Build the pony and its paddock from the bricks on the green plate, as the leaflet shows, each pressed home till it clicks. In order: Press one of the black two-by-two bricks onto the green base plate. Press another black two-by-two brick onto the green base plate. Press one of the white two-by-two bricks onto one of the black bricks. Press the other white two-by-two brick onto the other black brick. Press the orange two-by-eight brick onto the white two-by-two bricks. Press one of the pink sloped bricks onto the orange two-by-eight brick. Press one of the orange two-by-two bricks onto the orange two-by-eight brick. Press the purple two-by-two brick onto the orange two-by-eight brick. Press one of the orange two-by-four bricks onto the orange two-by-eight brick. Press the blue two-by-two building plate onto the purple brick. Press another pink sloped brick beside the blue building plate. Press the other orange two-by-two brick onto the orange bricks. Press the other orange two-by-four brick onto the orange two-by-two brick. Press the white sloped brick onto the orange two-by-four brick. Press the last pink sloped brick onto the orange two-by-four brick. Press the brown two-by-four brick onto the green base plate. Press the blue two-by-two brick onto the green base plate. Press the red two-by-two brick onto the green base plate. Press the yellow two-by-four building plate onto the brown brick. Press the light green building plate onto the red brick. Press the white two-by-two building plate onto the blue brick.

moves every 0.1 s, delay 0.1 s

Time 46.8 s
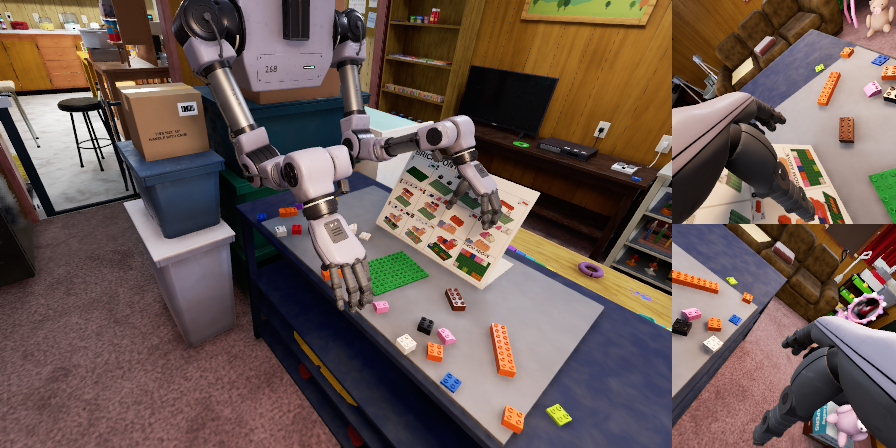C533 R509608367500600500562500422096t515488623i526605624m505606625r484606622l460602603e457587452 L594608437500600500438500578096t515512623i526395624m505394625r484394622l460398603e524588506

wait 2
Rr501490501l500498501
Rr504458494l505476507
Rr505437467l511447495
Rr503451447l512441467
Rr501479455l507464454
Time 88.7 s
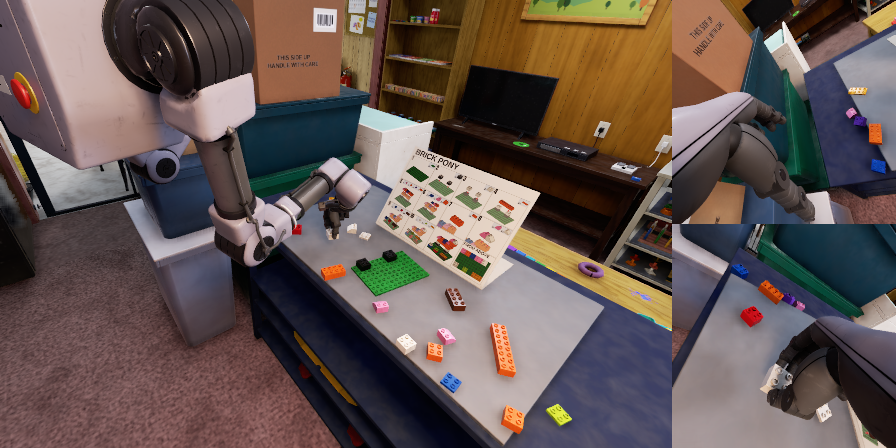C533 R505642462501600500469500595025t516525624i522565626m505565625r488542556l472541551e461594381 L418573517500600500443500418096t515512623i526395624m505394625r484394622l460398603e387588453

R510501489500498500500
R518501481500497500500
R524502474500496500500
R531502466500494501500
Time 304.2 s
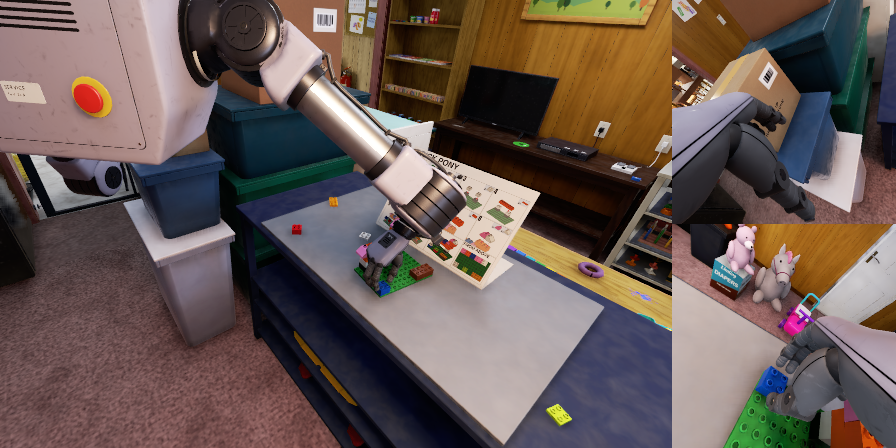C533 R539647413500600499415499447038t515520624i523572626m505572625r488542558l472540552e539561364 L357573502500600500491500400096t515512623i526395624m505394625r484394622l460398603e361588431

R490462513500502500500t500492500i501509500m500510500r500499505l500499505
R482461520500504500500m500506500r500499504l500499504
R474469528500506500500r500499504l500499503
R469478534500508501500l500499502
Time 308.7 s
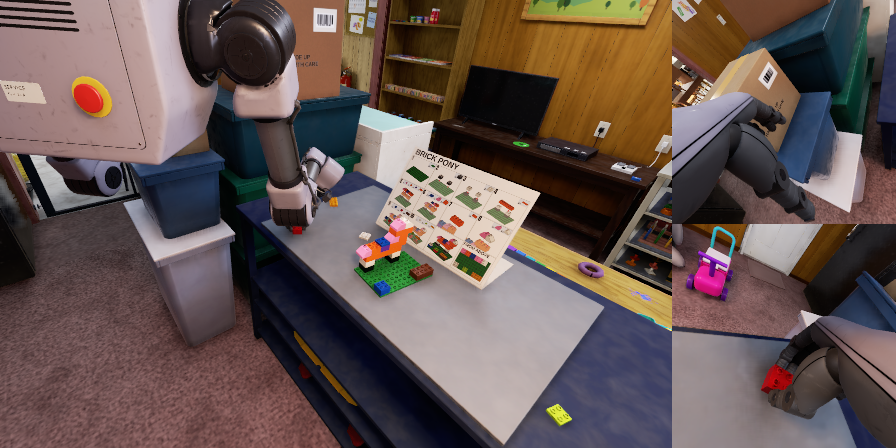C533 R476653483500600500400500496025t514525624i522565625m505566625r489541561l473538555e481592411 L357573502500600500491500400096t515512623i526395624m505394625r484394622l460398603e361588431

R505489496500499500500
R513487489500497500500r500501497l500501498
R522486482500496500500
R530485475500495500500
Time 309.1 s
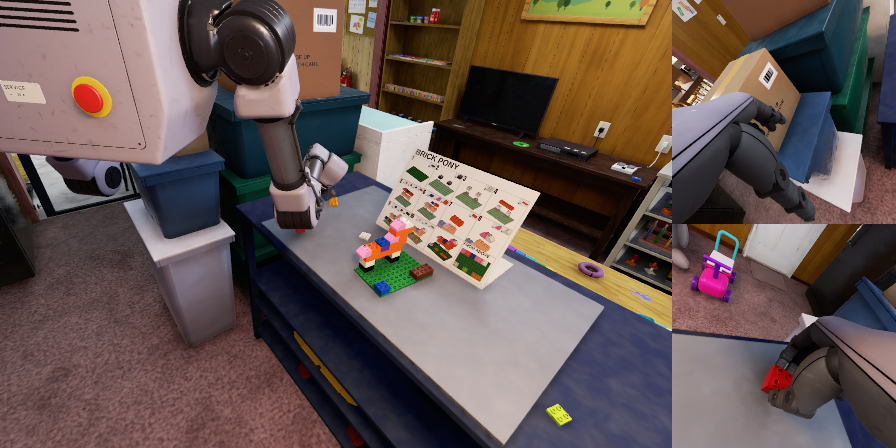C533 R480648480500600500400500493025t514525624i522565625m505566625r488542557l473538553e483592409 L357573502500600500491500400096t515512623i526395624m505394625r484394622l460398603e361588431

R535484471500494500500r500501499l500501499
R538483468500493500500
R539483468499493500500
R538484469499493500500l500501499
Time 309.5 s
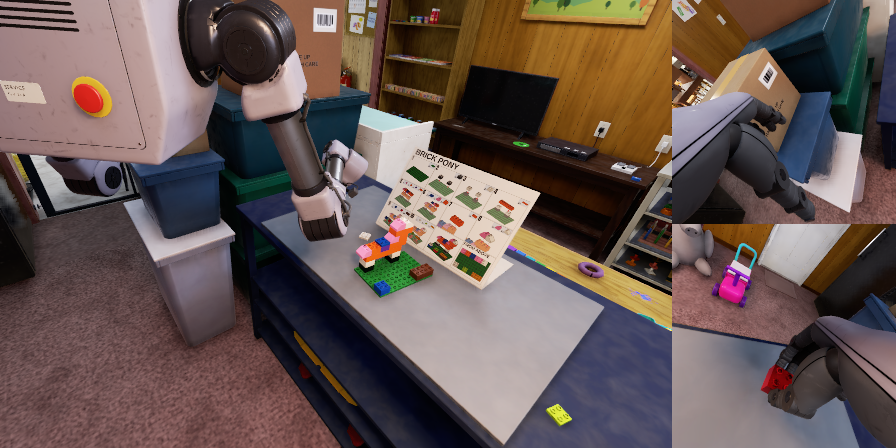C533 R495641468501600501401501484025t515525624i522565625m505566625r488543556l472539552e498591399 L357573502500600500491500400096t515512623i526395624m505394625r484394622l460398603e361588431

R537484470500493501500
R537483469500494501500
R537483469500494500500
R538484468499493500500
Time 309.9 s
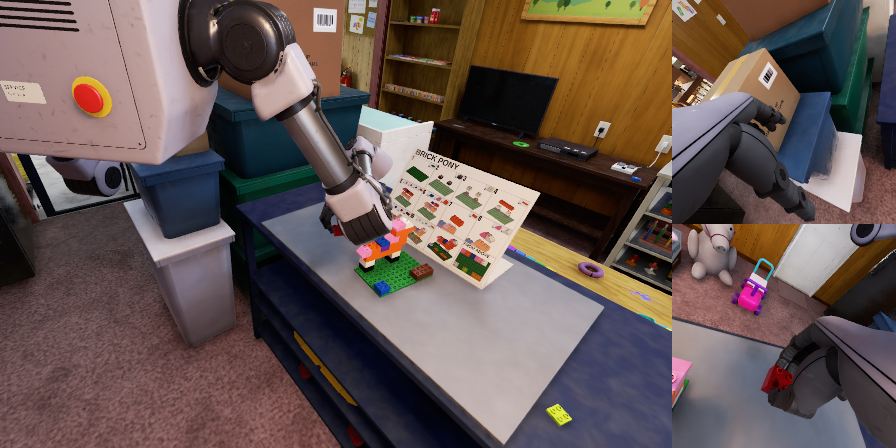C533 R511634455500600500403500475025t515525624i522565625m505566625r488543556l472540551e518583387 L357573502500600500491500400096t515512623i526395624m505394625r484394622l460398603e361588431

R538485468499493500500
R538486469500494500500
R539488468500493500500
R540492467500493501500
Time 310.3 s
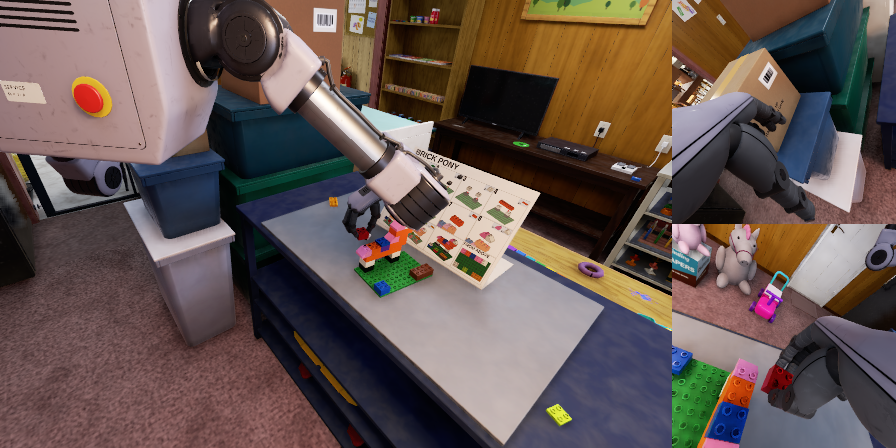C533 R527628442501600500406501466025t515525624i522565625m505566625r488543556l472540551e537566377 L357573502500600500491500400096t515512623i526395624m505394625r484394622l460398603e361588431

R539497467500493501500
R538505468500493500500
R537514469500494500500
R531527474499495500500
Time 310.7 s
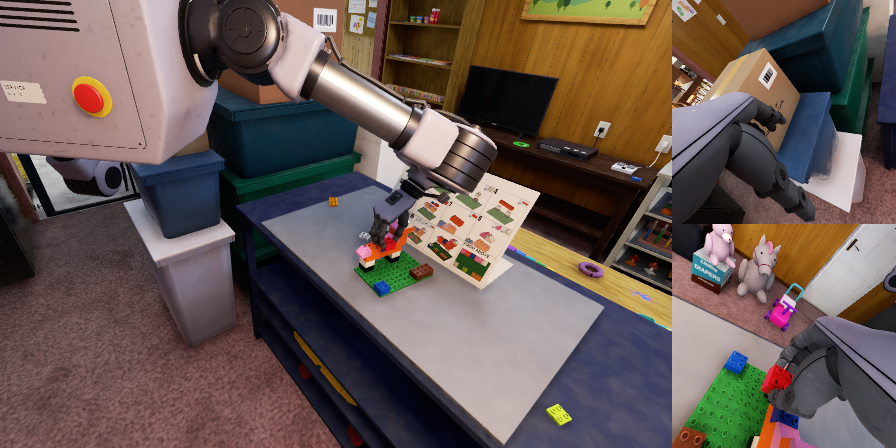C533 R544628428500600501410500456025t515525624i522565625m505566625r488543556l472540551e549546372 L357573502500600500491500400096t515512623i526395624m505394625r484394622l460398603e361588431

R523536481499496500500
R512538488500497500500
R506533494
R502524499
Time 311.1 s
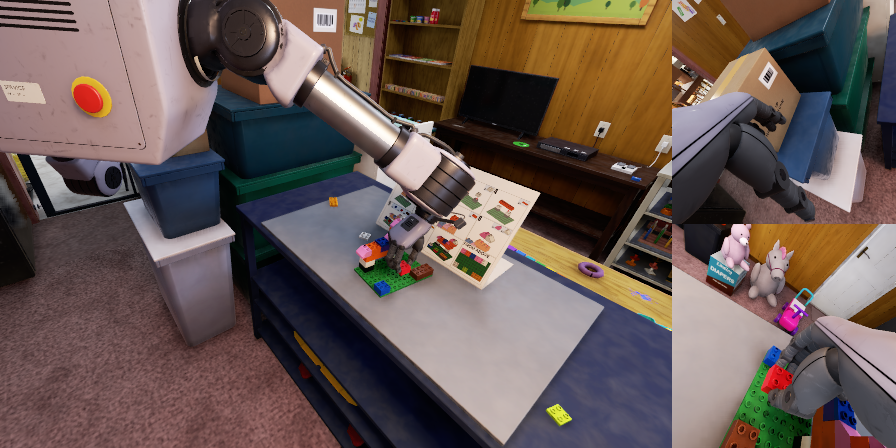C533 R553642421499600501413499451025t515525624i522565625m505566625r488543556l472540551e544556372 L357573502500600500491500400096t515512623i526395624m505394625r484394622l460398603e361588431

R499517501
R499509501
hold
hold
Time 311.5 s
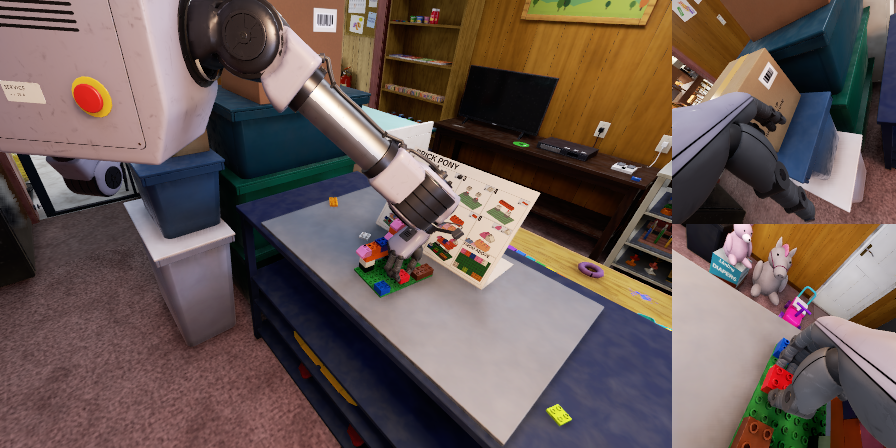C533 R553648421500600500413500451025t515525624i522565625m505566625r488543556l472540551e539564374 L357573502500600500491500400096t515512623i526395624m505394625r484394622l460398603e361588431

hold
R499503500499501499500
R498507500498502498500
R498507500498502499500
R499504500
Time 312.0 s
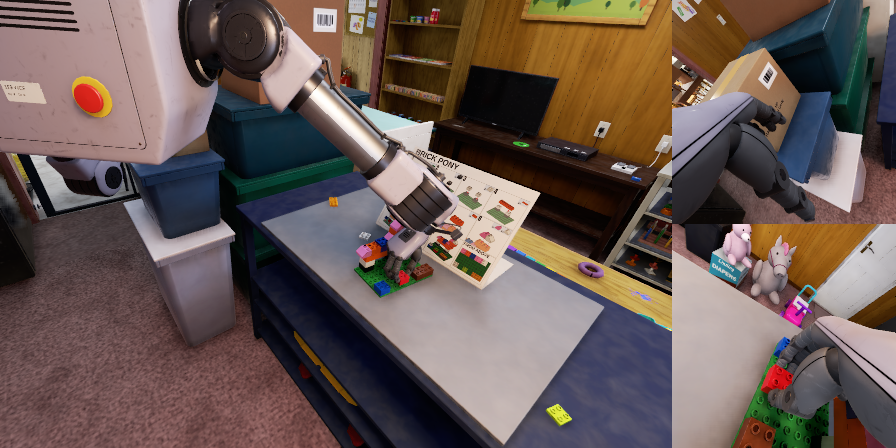C533 R553649421501600499412500453025t515525624i522565625m505566625r488543556l472540551e537566374 L357573502500600500491500400096t515512623i526395624m505394625r484394622l460398603e361588431

R501502501
hold
R499501500
R498501499
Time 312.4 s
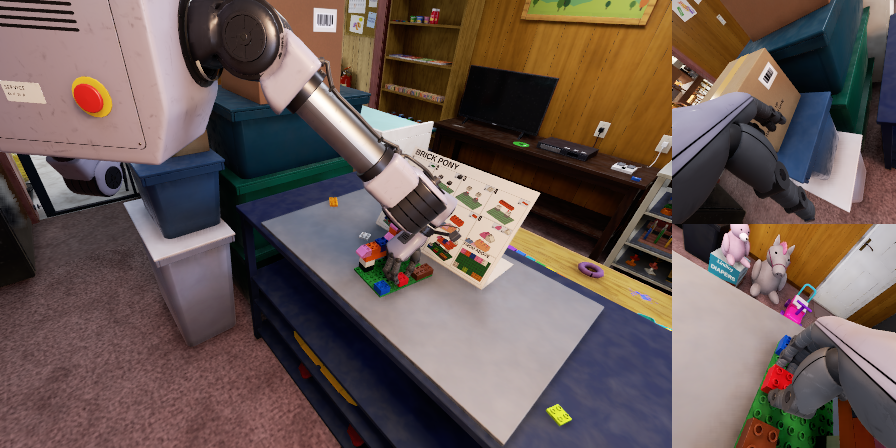C533 R553650421501600498412500453025t515525624i522565625m505566625r488543556l472540551e536567375 L357573502500600500491500400096t515512623i526395624m505394625r484394622l460398603e361588431

R499501498
R501501498
hold
R501501500
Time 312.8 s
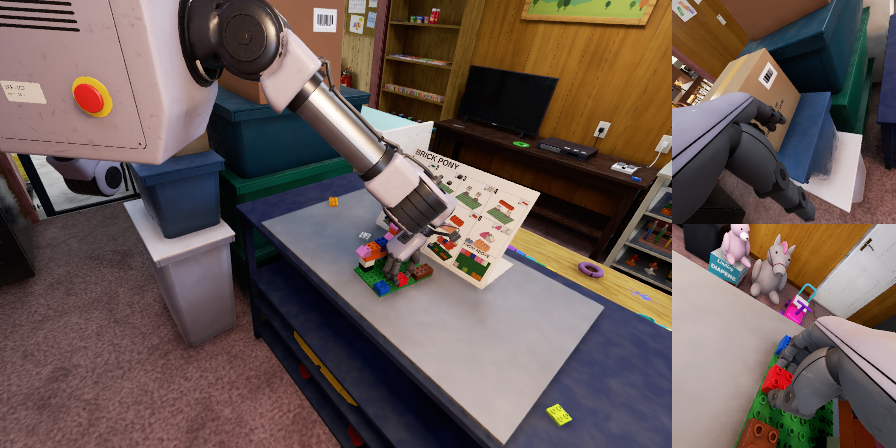C533 R553650421501600498412500453025t514525624i522565625m505566625r488543556l472540551e536567375 L357573502500600500491500400096t515512623i526395624m505394625r484394622l460398603e361588431

R500501501
R499502500
R499504499
R499506499
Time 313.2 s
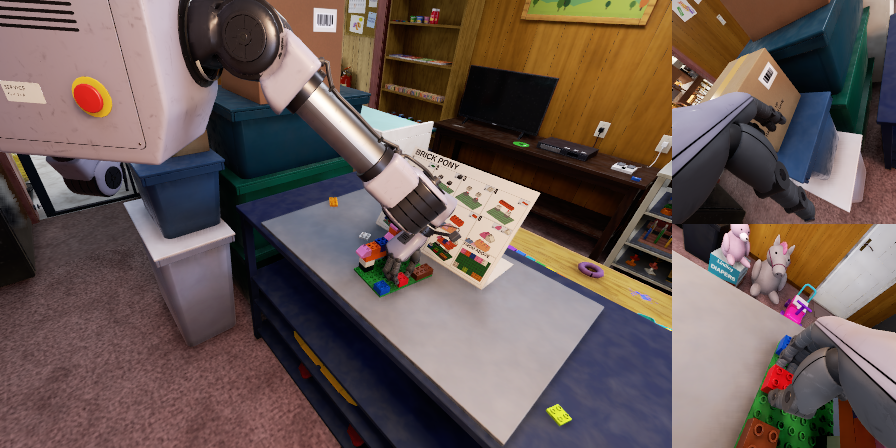C533 R553651421501600498412500453025t514525624i522565625m505566625r488543556l472540551e536567375 L357573502500600500491500400096t515512623i526395624m505394625r484394622l460398603e361588431

R499507498
R499508498
hold
R499506498
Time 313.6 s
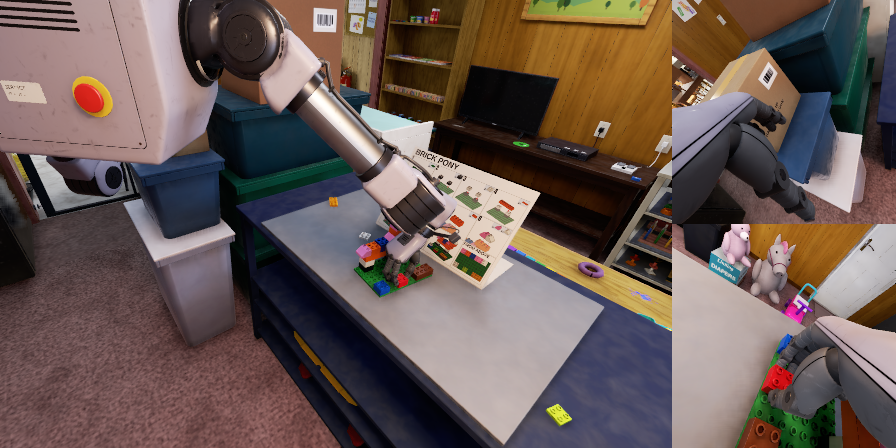C533 R553651421501600498412500453025t514525624i522565625m505566625r488543556l472540551e536568375 L357573502500600500491500400096t515512623i526395624m505394625r484394622l460398603e361588431

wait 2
R499503499t503519495i499490497m500491497
R500501500500500499500t500501500i500499500m500499500
R500501500t500499500i500501500m500501500
R500500500
Ri500501500m500501500
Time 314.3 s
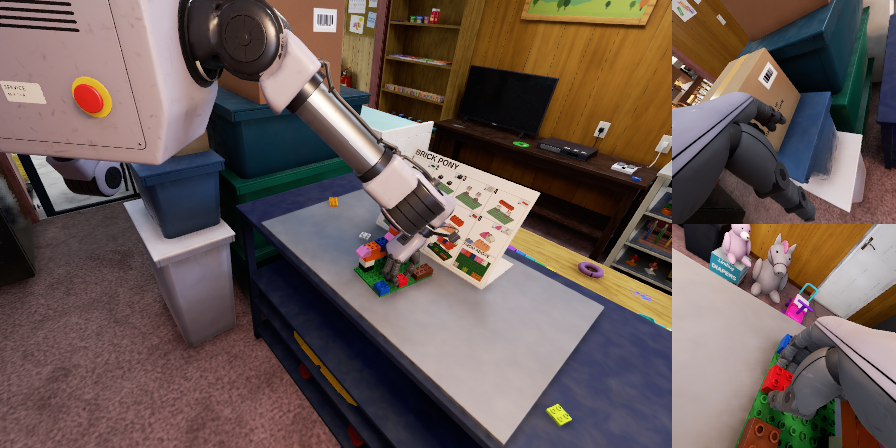C533 R553651421502600498412501453029t514523624i522567625m505567625r488543556l472540551e536567375 L357573502500600500491500400096t515512623i526395624m505394625r484394622l460398603e361589431

R500499500t500500499i500501500
R500494500t500496500i500505500m500505500
R500487501t501493500i501508500m500508500r500498505l500499504
R500477502500501500500t501491500i501510500m500510500r500497506l501497505
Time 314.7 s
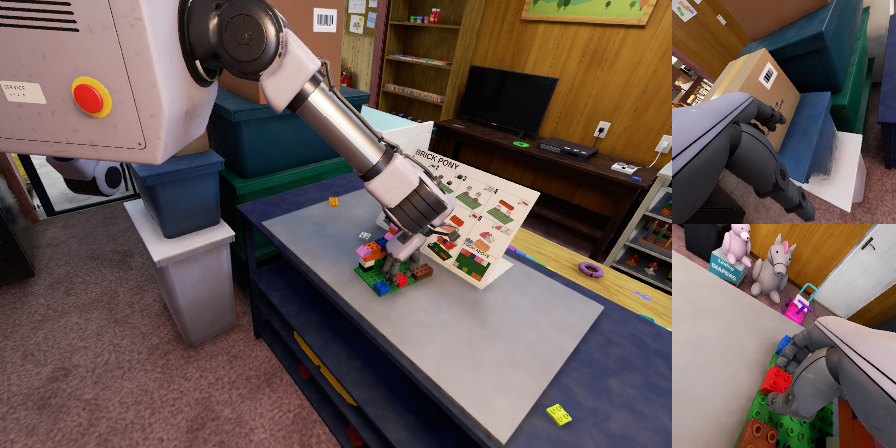C533 R553650421502600498412501453035t514521624i523570625m505571625r488543556l472540551e536567375 L357573502500600500491500400096t515512623i526395624m505394625r484394622l460398603e361588431

R499469505500502500500t500491500i501511500m500511500r500498507l501498506
R497460511500504501500r500499505l500499504
R495456518500506501500m500504500r500500504l500500503
R493457524500509501500l500500502
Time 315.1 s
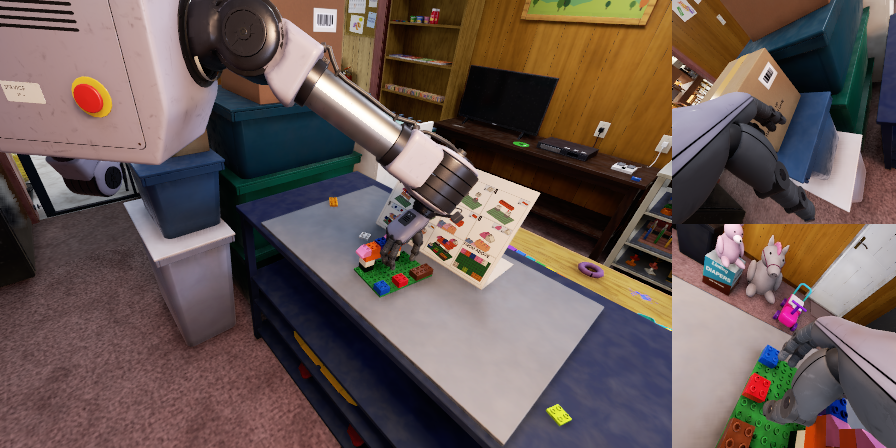C533 R551635424502600498410501457057t515511624i524582625m505583625r489540564l473538558e545555372 L357573502500600500491500400096t515512623i526395624m505394625r484394622l460398603e361588431

R492461529500512501500
R490464533501513501500
R489465537501514501500
R489468538501515501500
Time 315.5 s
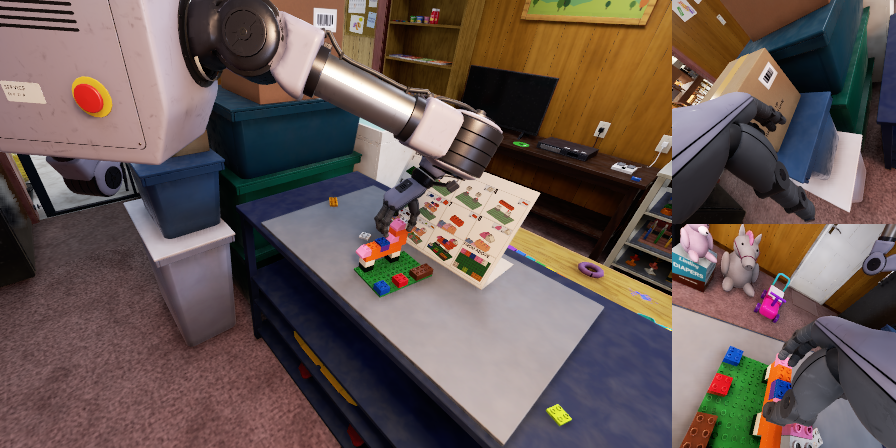C533 R547619437502600498404501472058t514510624i524583625m505583625r489540566l473538559e552541375 L357573502500600500491500400096t515512623i526395624m505394625r484394622l460398603e361588431

R489472537501514501500
R491487530501511500500
R493502521501508500500
R496507510
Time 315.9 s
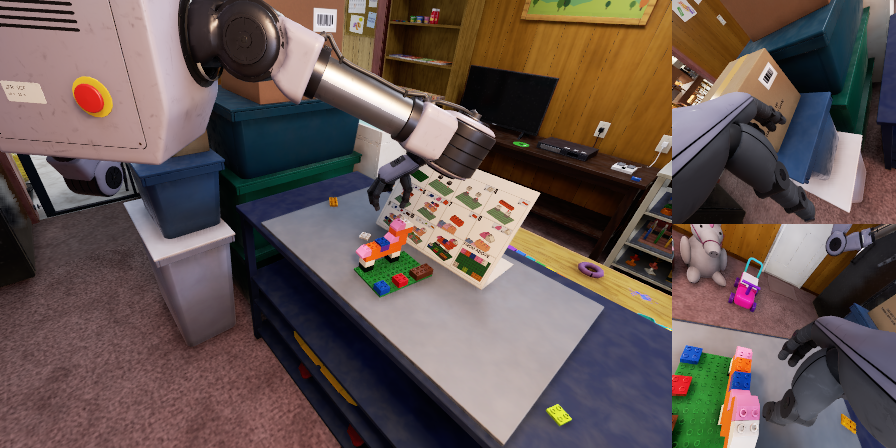C533 R543610451501600499400501491058t514510624i524583625m505583625r489540566l473538559e551543380 L357573502500600500491500400096t515512623i526395624m505394625r484394622l460398603e361588431

R499503504
hold
hold
hold
hold
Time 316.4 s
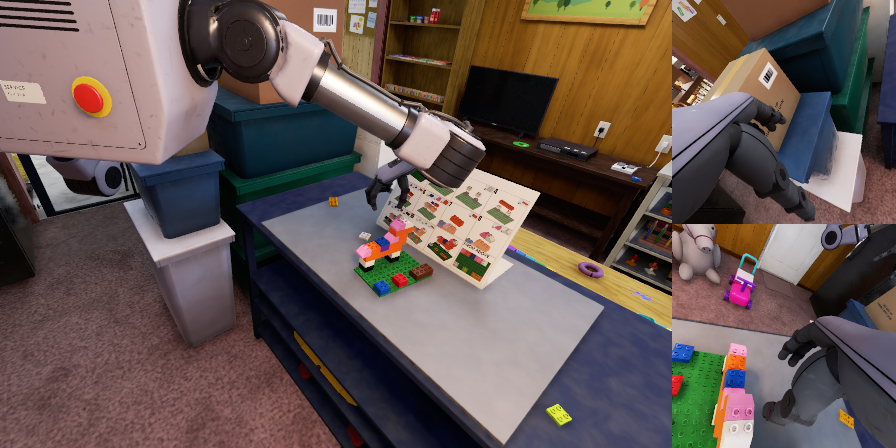C533 R542611453501600499400501493058t514510624i524583625m505583625r489540566l473538559e549548382 L357573502500600500491500400096t515512623i526395624m505394625r484394622l460398603e361588431

R500500500500501500500 B504499505
B516497518
B532495537
B546495552
B553494561
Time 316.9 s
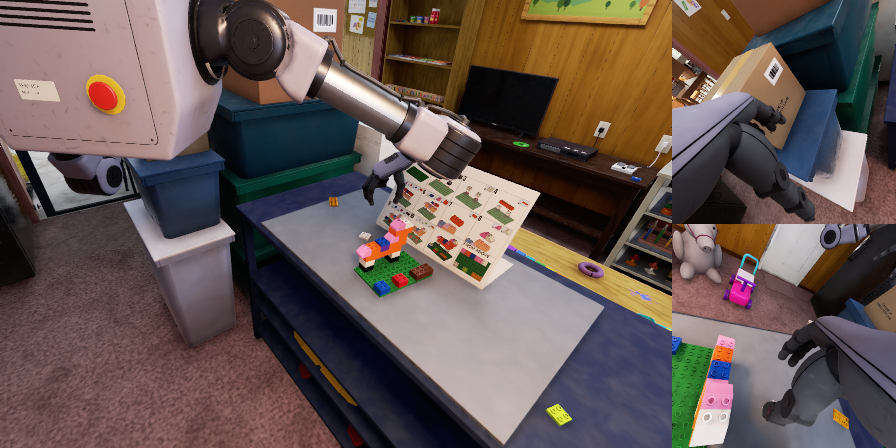C533 R540612464501600499401501488058t514510624i524583625m505583625r489540566l473538559e551547394 L353573504500600500496500400096t515512623i526395624m505394625r484394622l460398603e360589434

B551494558
B542495548
B527497531
hold
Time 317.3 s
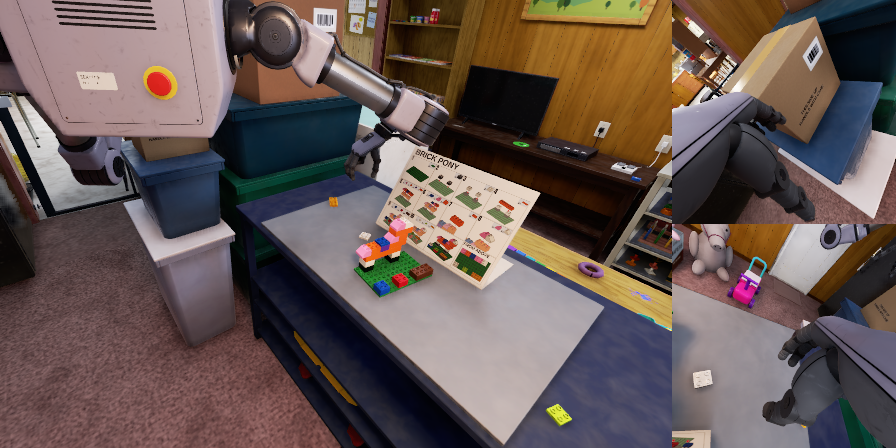C533 R528611506501600500404501472058t514510624i524583625m505583625r489540566l473538559e550548437 L336573514500600500513500401096t515512623i526395624m505394625r484394622l460398603e355588445

R501501497
hold
hold
hold
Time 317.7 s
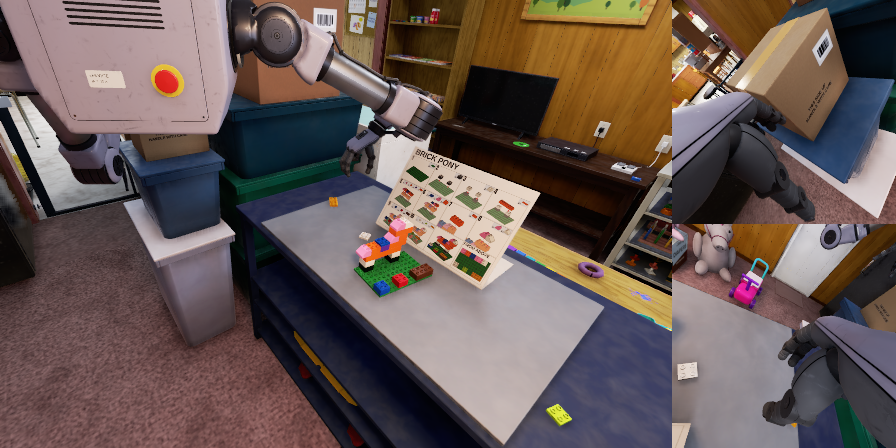C533 R526612510501600499405501470058t514510624i524583625m505583625r489540566l473538559e549548442 L334573514500600500515500401096t515512623i526395624m505394625r484394622l460398603e355588446

hold
Ri500501500
Rt500497501i500505501m500493498
Rt500489501i501512501m500474486
Rt501482500i502517500m500464467
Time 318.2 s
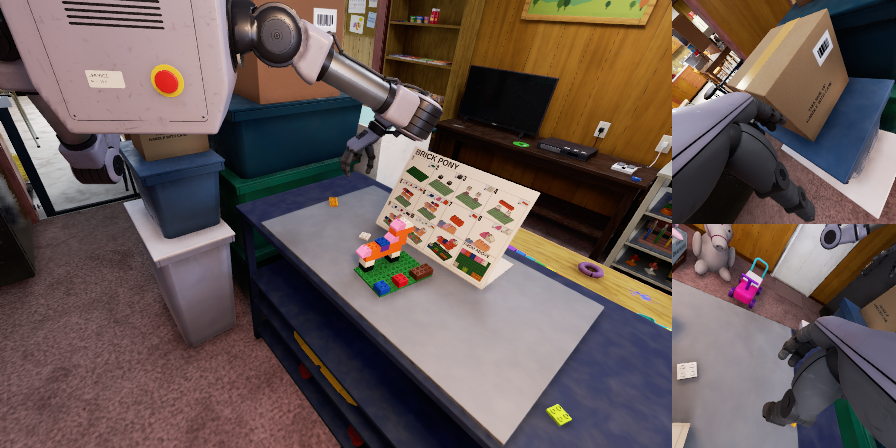C533 R526611510501600500405501470059t514509624i524585626m505582625r489540566l473538559e549547442 L334573514500600500515500401096t515512623i526395624m505394625r484394622l460398603e355588446

Rt501482498i502514499m500473459
Ri501509498m500487467
hold
Rm500498493
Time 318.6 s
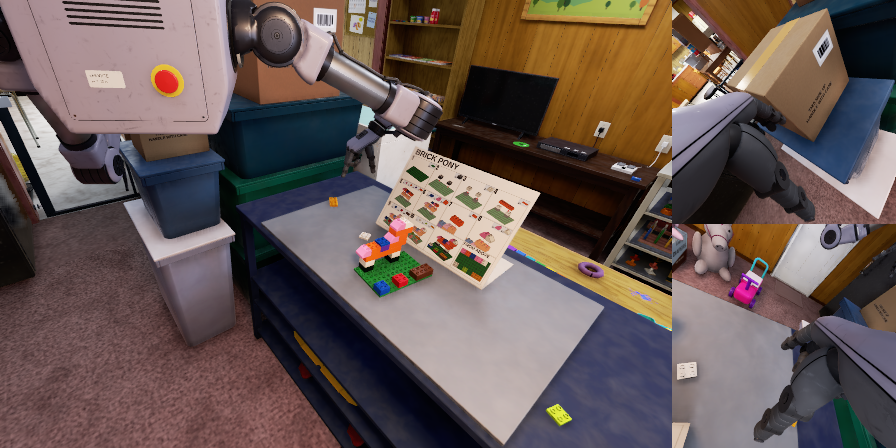C533 R526611510501600500405501470070t515489624i526604625m505545581r489540566l473538559e549547442 L334573514500600500515500401096t515512623i526395624m505394625r484394622l460398603e355588446

Rm500500497
R499501501t500502501i500497501
R498505504500502500500t500505501i500494500
R495511508500504500500t500508501i499491500
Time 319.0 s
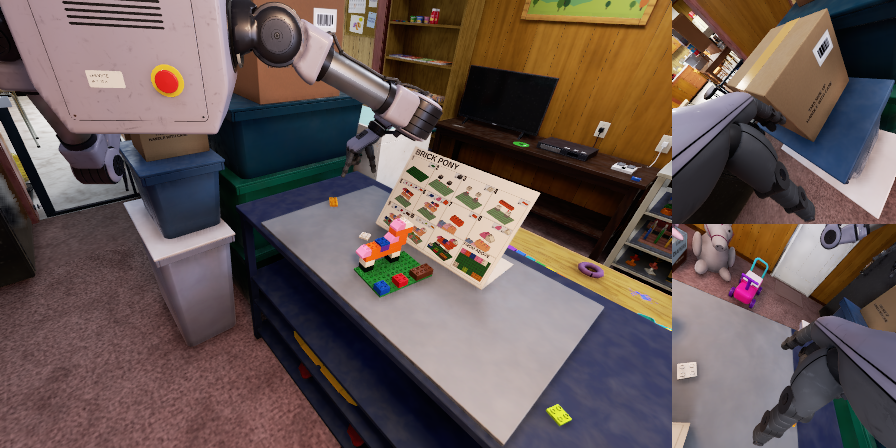C533 R525612510501600500405501470070t515488623i526603625m505543574r489540566l473538559e549548442 L334573514500600500515500401096t515512623i526395624m505394625r484394622l460398603e355588446

R491518514500506500500t500511501i499491500
R488525519500507500500t500511501i499491497
R485531524500509500500i499490492
R483534527500511500500t500504496i500490488
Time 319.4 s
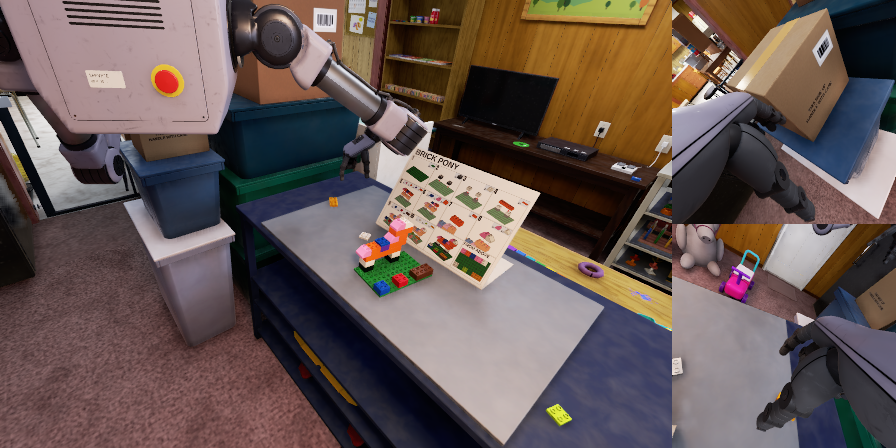C533 R522619515500600499402500478051t515501626i524590625m505544574r489540566l473538559e541559445 L334573514500600500515500401096t515512623i526395624m505394625r484394622l460398603e355588446

R482536528501512500500t500506491i500491487
R483536528501512499500t500509487i500497493
R483536528501511499500t500510487i500497497
R484534528501511499500t500507497i500497498
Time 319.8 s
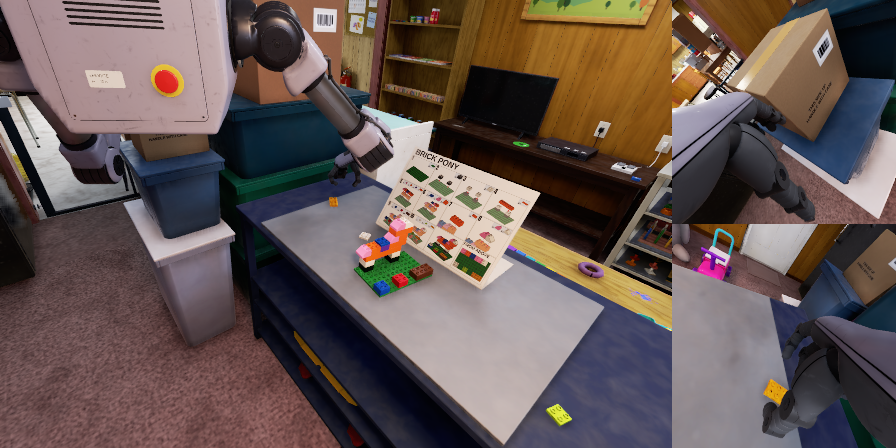C533 R515634527500600499400499494035t516510617i524577611m505544574r489540566l473538559e525573454 L334573514500600500515500401096t515512623i526395624m505394625r484394622l460398603e355588446

R486530524501510499500t500497502i500500499
R490524518500508499500t500501498i500499500
R493516513500505499500t500503498i500496499
R495510508501503500500t500499499i500499500
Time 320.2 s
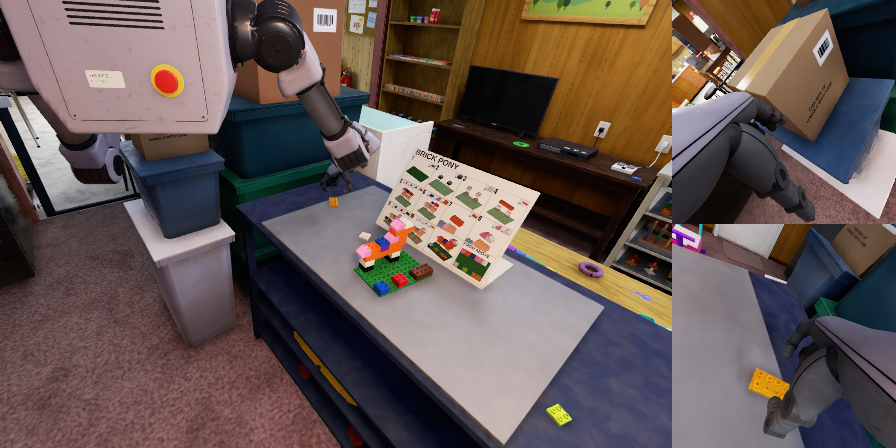C533 R508646536500600499400500508031t516514613i524576609m505544574r489540566l473538559e512577464 L334573514500600500515500401096t515512623i526395624m505394625r484394622l460398603e355588446

R498505503t500500497
Rt500502499i500498500
Rt500499499i500501500
Rt500501499
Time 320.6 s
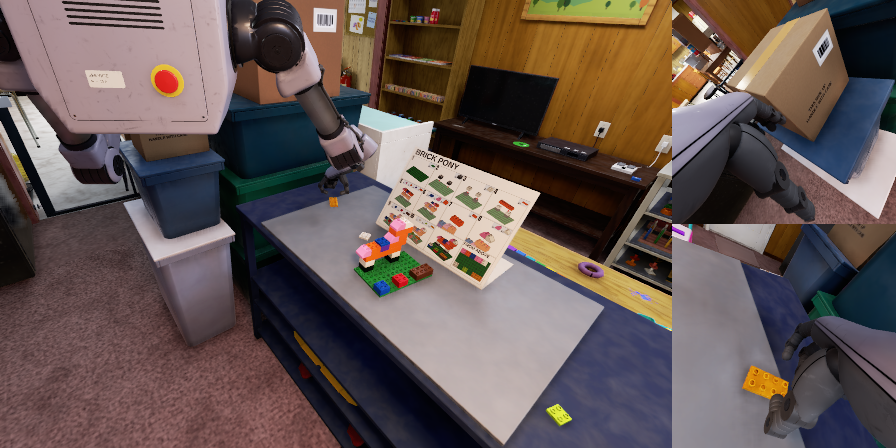C533 R507649538500600500401500511027t516516609i523573609m505544574r489540566l473538559e510578466 L334573514500600500515500401096t515512623i526395624m505394625r484394622l460398603e355588446

hold
hold
hold
R501500500
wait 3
R499507500t500504500i500498500
R499515500500501499500t500506500i500495500
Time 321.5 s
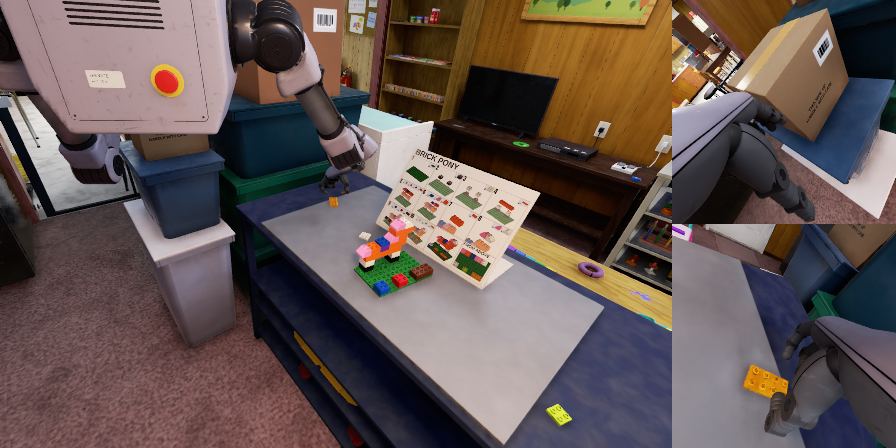C533 R507649538500600500401500511027t516517608i524575609m505544574r489540566l473538559e510577466 L334573514500600500515500401096t515512623i526395624m505394625r484394622l460398603e355588446

R498518501t500506500
R499517501i500495500
R500512501i500496500
R500507500t500501500i500496500
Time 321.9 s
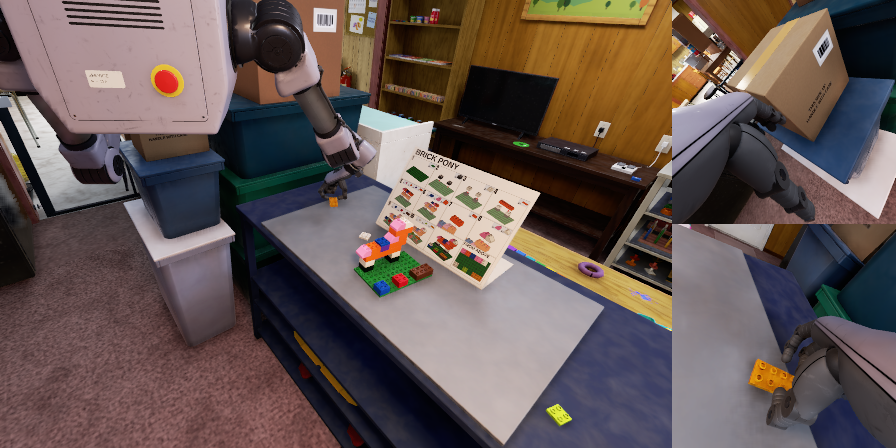C533 R507656539500600500401500512019t516523608i523570609m505544574r489540566l473538559e507577469 L334573514500600500515500401096t515512623i526395624m505394625r484394622l460398603e355588446

R500503500t500502500i500496500
Rt500502500i500496500
R500500500t500503500i500496500
Rt500500499i500499499
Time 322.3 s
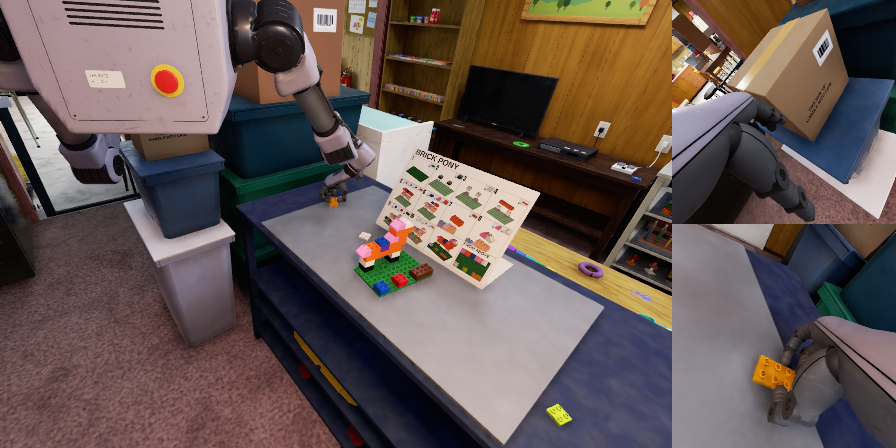C533 R507658539500600500401500512015t516525609i523565610m505544574r489540566l473538559e506577471 L334573514500600500515500401096t515512623i526395624m505394625r484394622l460398603e355588446

Ri500499499m500500498r500500498l500500499
Rm500500497l500500498
Rt500502500i500498500r500500498
Rm500500498r500501498
Rl500501499
